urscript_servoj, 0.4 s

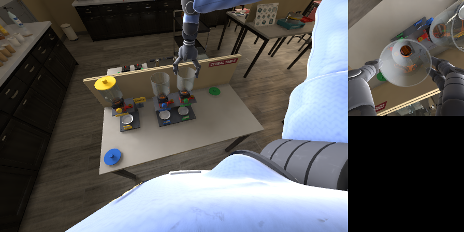R joints 117 41 -122 107 -72 15 97, 756 -277 443, 1 0 -100, 57 82 0, 115, tips 0 -72 177, 15 67 178, -15 66 178. Torso joints 867. Base. Head -15 56. Camera 127 -26 930, 54 -14 -83, -26 -97 0
servoj([2.0504, 0.7212, -2.1257, 1.8620, -1.2555, 0.2593, 1.6967])
rq_move(62)
set_thumb([0.000, -0.072, 0.177])
set_index([0.015, 0.067, 0.178])
set_middle([-0.015, 0.066, 0.178])
set_torso([0.867])
set_base([0.000, 0.000, 0.0000])
set_head([-0.2605, 0.9767])

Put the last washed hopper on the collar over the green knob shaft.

servoj([2.0401, 0.7251, -2.1258, 1.8585, -1.2485, 0.2542, 1.6915])
rq_move(87)
set_thumb([0.000, -0.048, 0.177])
set_index([0.015, 0.047, 0.178])
set_middle([-0.015, 0.047, 0.179])
set_base([0.000, 0.000, -0.0001])
